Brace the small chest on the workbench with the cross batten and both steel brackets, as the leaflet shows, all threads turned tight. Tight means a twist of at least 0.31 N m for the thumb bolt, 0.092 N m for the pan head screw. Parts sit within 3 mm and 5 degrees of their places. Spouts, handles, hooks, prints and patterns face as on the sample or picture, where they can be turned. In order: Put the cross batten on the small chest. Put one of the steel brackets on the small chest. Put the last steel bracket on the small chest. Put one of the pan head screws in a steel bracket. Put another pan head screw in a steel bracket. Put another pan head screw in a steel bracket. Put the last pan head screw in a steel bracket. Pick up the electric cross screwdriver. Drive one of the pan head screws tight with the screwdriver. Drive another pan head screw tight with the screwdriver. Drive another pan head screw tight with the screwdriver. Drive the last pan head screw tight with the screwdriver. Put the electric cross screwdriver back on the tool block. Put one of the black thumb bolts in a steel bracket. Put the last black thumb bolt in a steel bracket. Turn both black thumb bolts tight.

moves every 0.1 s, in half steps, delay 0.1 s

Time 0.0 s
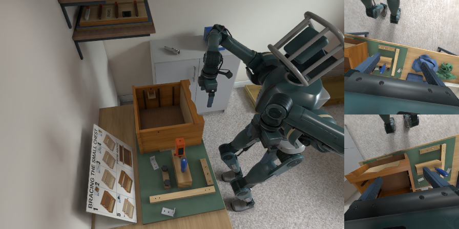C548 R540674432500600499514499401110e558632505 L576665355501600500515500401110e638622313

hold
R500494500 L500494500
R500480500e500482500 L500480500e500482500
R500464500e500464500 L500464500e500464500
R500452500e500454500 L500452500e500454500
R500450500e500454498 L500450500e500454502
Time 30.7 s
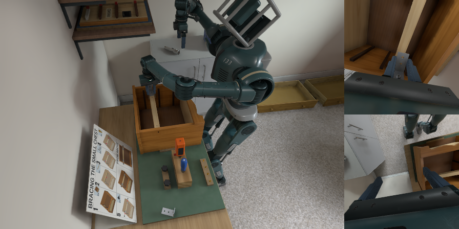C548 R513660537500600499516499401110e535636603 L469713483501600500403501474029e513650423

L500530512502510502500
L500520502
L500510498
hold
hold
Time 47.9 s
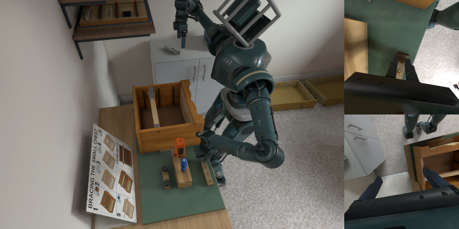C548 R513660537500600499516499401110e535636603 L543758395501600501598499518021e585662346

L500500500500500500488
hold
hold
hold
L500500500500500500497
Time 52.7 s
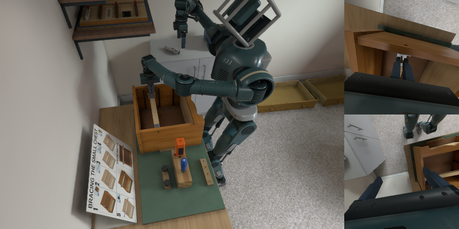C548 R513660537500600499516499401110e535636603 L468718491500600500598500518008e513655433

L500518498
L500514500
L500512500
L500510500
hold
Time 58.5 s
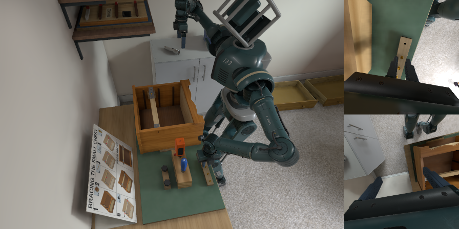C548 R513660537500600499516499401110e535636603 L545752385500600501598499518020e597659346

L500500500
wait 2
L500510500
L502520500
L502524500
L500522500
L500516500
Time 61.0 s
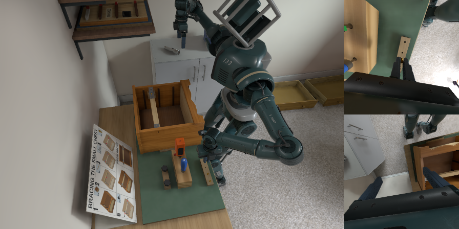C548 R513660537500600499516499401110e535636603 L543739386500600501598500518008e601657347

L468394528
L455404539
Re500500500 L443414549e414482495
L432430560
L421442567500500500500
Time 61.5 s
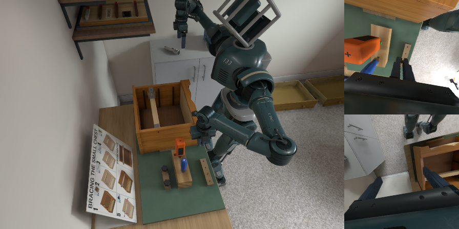C548 R513660537500600499516499401110e535636603 L533714395500600501598500518008e592655346

L416460572
L414472574
L412478572
L409482569
L403486562
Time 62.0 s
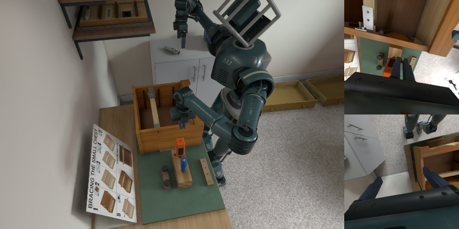C548 R513660537500600500516499401110e535636603 L510705413501600501598499518008e559648353

L400494556e412484561
L396508539
L398524523
L422546510
L451558504
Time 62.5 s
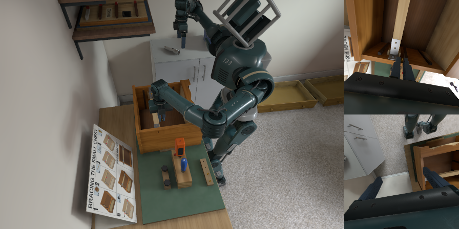C548 R513660537500600499516499401110e535636603 L484707424501600501598499518008e536646368

L478554499
L492538499
L498522498
L500512498
hold
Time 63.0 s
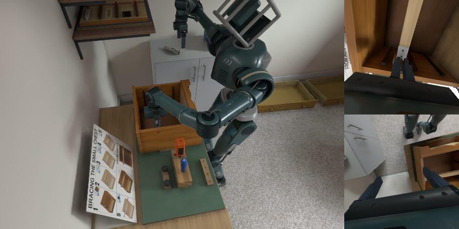C548 R513660537500600499516499401110e535636603 L480717425501600501598499518008e532652372

hold
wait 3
L500508498
L500516498
L500518500502500498500
L500516500
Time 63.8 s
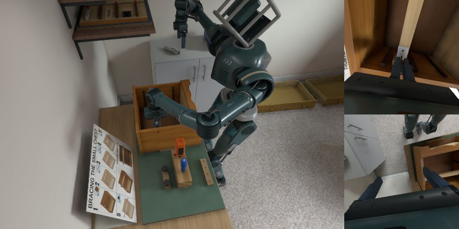C548 R513660537500600499516499401110e535636603 L480719424500600501598499518008e532653372

L500514500
L502510500
hold
L500502500
hold
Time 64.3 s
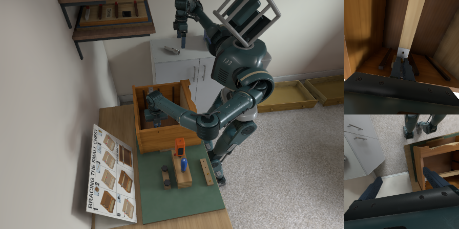C548 R513660537500600499516499401110e535636603 L480722425501600502598499518008e532654372

L500500500
hold
L500500500500500500496
L500502500
L500504500
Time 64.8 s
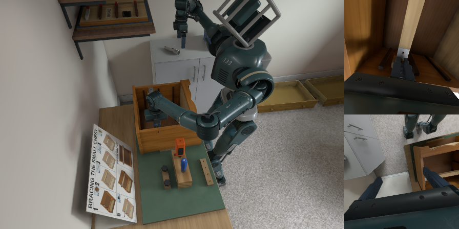C548 R513660537500600499516499401110e535636603 L480722424501600502598499518008e532654372

L500504500498500500509
L500504500
hold
hold
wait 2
L500502500502500500512
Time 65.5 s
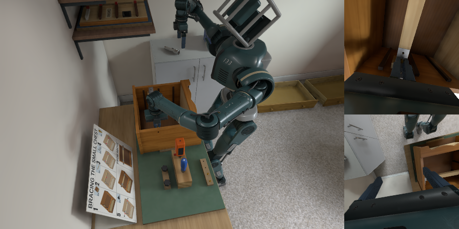C548 R513660537500600499516499401110e535636603 L480723424501600501598499518009e532655372

hold
L500502500500500500500
L500500500
hold
hold
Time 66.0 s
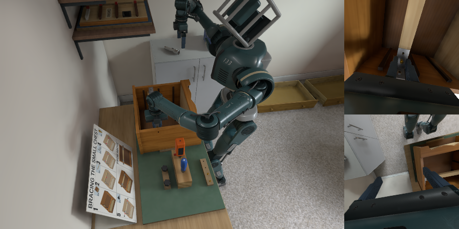C548 R513660537500600499516499401110e535636603 L480723424501600501598499518021e532655372

L500488500
L500474500
L502458500
L506448499
L527438495
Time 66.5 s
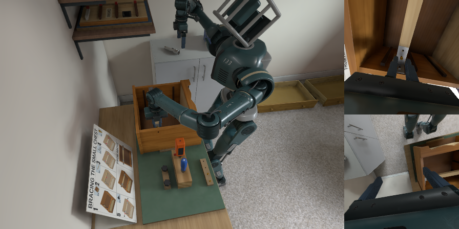C548 R513660537500600499516499401110e535636603 L480717424501600501598499518021e533653372

L552436490
L581452484
L599474480500500500500e561484449
L606494475e569492448
L606508471e575502449
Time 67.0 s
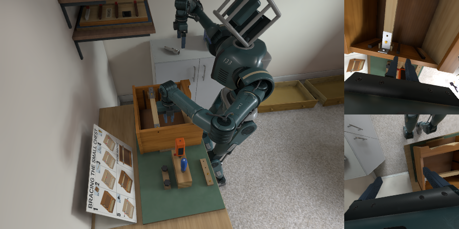C548 R513660537500600499516499401110e535636603 L499705421500600501598499518021e543647363

L604520461
L597528450
L588536439
L579538431
L570542424
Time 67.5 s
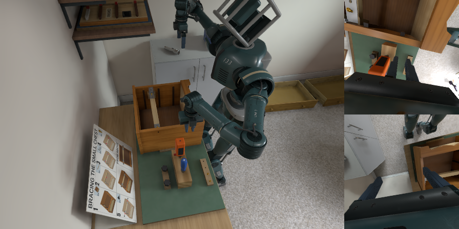C548 R513660537501600499516499401110e535636603 L524711409500600502598499518021e567650350

L561546419
L555552416
L551556418
L544564423
L539572428
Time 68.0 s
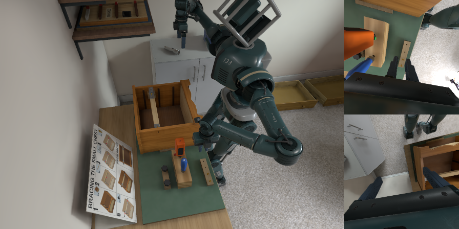C548 R513660537501600499516499401110e535636603 L539724388500600502598499518021e598656346

L534584440
L528590451498500502500e521504507
L518584470e498506502
R500500500 L508570485
L501550494
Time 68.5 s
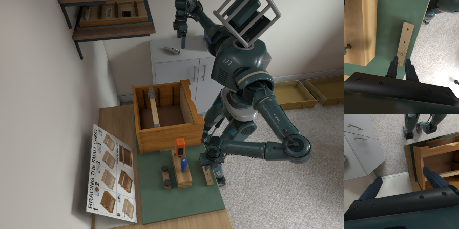C548 R513660537501600499516499401110e535636603 L546746375500600502598500518021e608656348

L500534498
L500520500
L500510502
hold
hold
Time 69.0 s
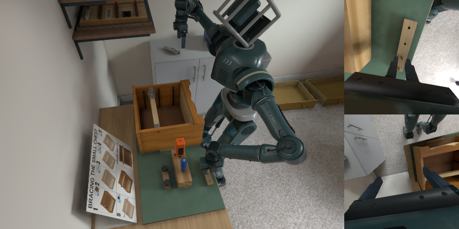C548 R513660537500600499516499401110e535636603 L546753375500600501598500518021e603657347

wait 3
L500510500
L500518500
L500522500
L500520500
L500516500
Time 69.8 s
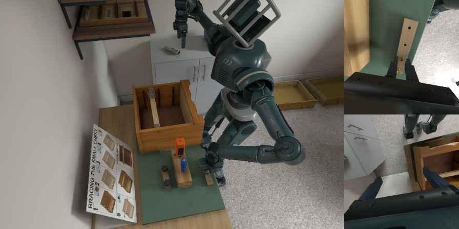C548 R513660537500600499516499401110e535636603 L546756375500600501598500518021e601658347

L500508500
hold
hold
L500500500500500500488
hold
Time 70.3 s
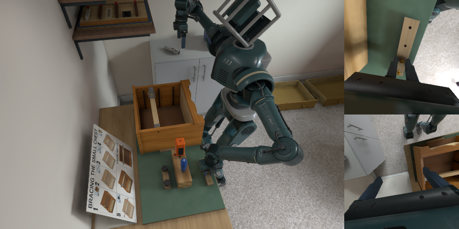C548 R513660537500600499516499401110e535636603 L546758375500600501598500518021e600658346

hold
hold
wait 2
L500488500
L500474500
L498452502
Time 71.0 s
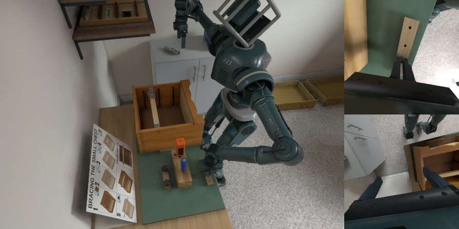C548 R513660537500600499516499401110e535636603 L546757375500600501598500518009e601658347

L497432506
L490410513
L483400522
L475400535
L468406546
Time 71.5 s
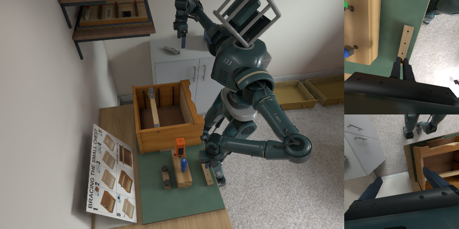C548 R513660537500600499516499401110e535636603 L544738377499600501598500518009e608656348

L458416557
L451424566
Re500500500 L448436574e396486493
L446444580
L441452581
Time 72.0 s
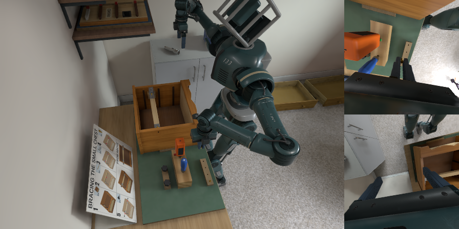C548 R513660537500600499516499401110e535636603 L534717393500600501598500518009e592655346

L441462585
L438468589
L436472589
L436476589e386472556
L438478591
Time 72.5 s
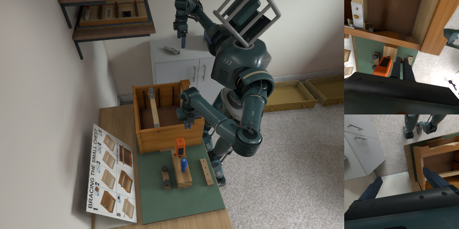C548 R513660537500600500516499401110e535636603 L518706415501600501598499518009e560648352

L438480591
L436482591
L436484591
L438486591
L438488591e437488585
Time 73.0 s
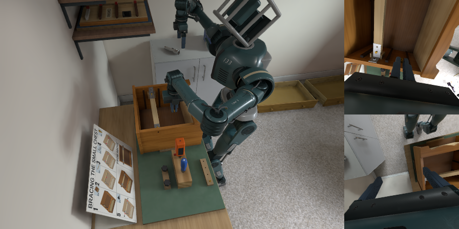C548 R513660537500600500516499401110e535636603 L501701438501600501598499518009e534643371

L436492591e442492591
L436498591e450496592
L438504591
L438514591
L440524589
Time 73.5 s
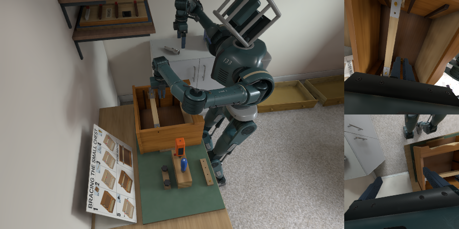C548 R513660537500600500516499401110e535636603 L484700462501600500598499518009e519642396

L443538585
L448546578
L458554559
L471554539
L486546516
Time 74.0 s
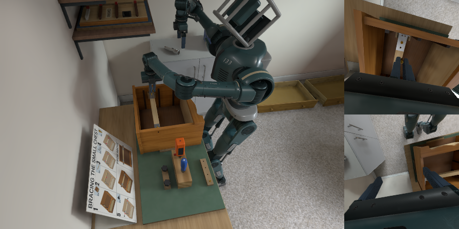C548 R513660537500600499516499401110e535636603 L470710484501600500598499518009e513649422

L496534503
L498520498
L498510500
L498504500
hold
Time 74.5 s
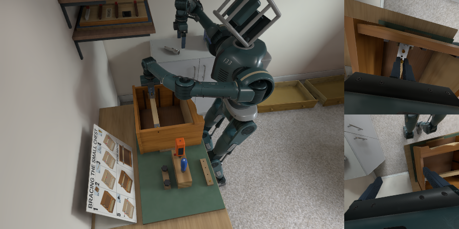C548 R513660537500600499516499401110e535636603 L468717486500600501598500518009e513654426

hold
hold
hold
L502506500502500496500
L502514500503500494500
L502518500
